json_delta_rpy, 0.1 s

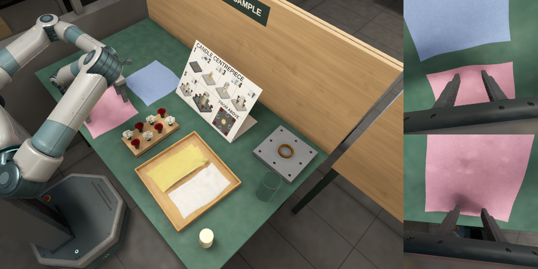R 358 108 33, 0 0 -100, -2 -100 0, 55. L 564 105 33, 0 0 -100, -2 -100 0, 56. Base. Camera 273 -842 1078, 36 40 -84, 75 -66 1

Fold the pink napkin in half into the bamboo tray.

{"right": {"position": {"x": 0.1, "y": 0.5, "z": -4.2}, "rotation": {"roll": 0.1, "pitch": 0.2, "yaw": 0.3}}, "left": {"position": {"x": 0.0, "y": 0.5, "z": -4.3}, "rotation": {"roll": 0.0, "pitch": 0.0, "yaw": 0.2}}}
